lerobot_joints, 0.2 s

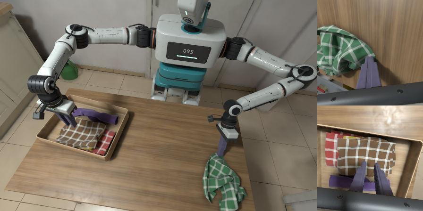R joints 112 61 -114 69 -79 90 13, 507 -491 129, 0 0 -100, -12 -99 0, 21. L joints 103 51 -123 121 -126 63 1, 494 240 17, 47 7 -88, -87 -14 -48, 0. Torso joints 306. Base. Camera 829 -77 800, -59 -3 -80, -14 99 6
{"right_j1.pos": 112.2, "right_j2.pos": 60.8, "right_j3.pos": -114.1, "right_j4.pos": 69.3, "right_j5.pos": -78.6, "right_j6.pos": 89.8, "right_j7.pos": 13.1, "right_grip.pos": 16, "left_j1.pos": 102.9, "left_j2.pos": 51.1, "left_j3.pos": -122.8, "left_j4.pos": 121.3, "left_j5.pos": -126.2, "left_j6.pos": 63.3, "left_j7.pos": 1.2, "left_grip.pos": 0, "t1.pos": 305.8, "forward.pos": 0.0, "left.pos": 0.0, "turn_left.pos": 0.0}

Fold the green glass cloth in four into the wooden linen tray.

{"right_j1.pos": 112.2, "right_j2.pos": 60.8, "right_j3.pos": -114.1, "right_j4.pos": 69.2, "right_j5.pos": -78.6, "right_j6.pos": 89.8, "right_j7.pos": 13.1, "right_grip.pos": 16, "left_j1.pos": 102.9, "left_j2.pos": 50.5, "left_j3.pos": -122.7, "left_j4.pos": 120.4, "left_j5.pos": -124.5, "left_j6.pos": 63.6, "left_j7.pos": 0.6, "left_grip.pos": 0, "t1.pos": 305.6, "forward.pos": -0.2, "left.pos": 0.0, "turn_left.pos": 0.0}
